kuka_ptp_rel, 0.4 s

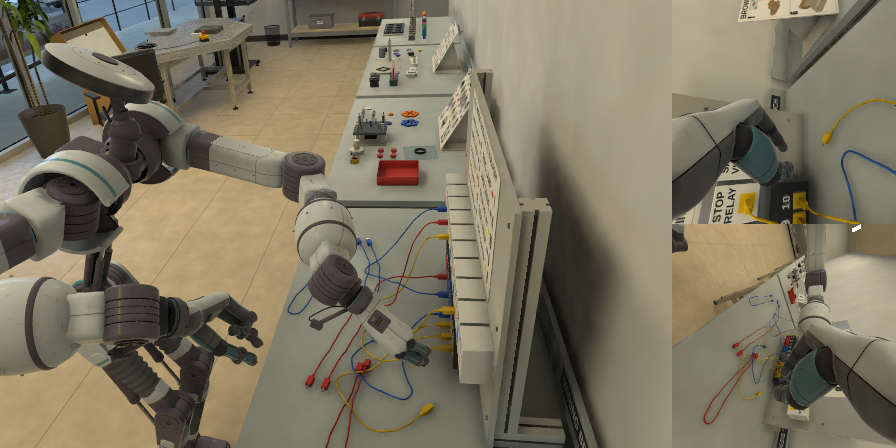R joints 90 106 -68 120 136 -46 -105, 535 -475 1142, 64 4 -77, 1 100 6, 8, tips 21 38 153, 23 79 155, 8 54 93. L joints 103 -6 -92 70 28 -67 27, 839 -307 986, 51 37 -77, -64 77 -6, 9, tips 21 -37 153, 23 -79 155, 9 -54 93. Torso joints 481. Base. Camera 836 -1181 1830, -15 85 -50, 99 14 -6

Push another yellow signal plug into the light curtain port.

R: PTP_REL {A1 -0.01, A2 0.01, A3 0.16, A4 0.17, A5 -0.16, A6 0.04, A7 0.26}
R: GRIP(8.6)
L: PTP_REL {A1 -3.45, A2 -9.30, A3 -1.29, A4 -15.83, A5 -2.98, A6 0.92, A7 3.22}
L: GRIP(8.7)
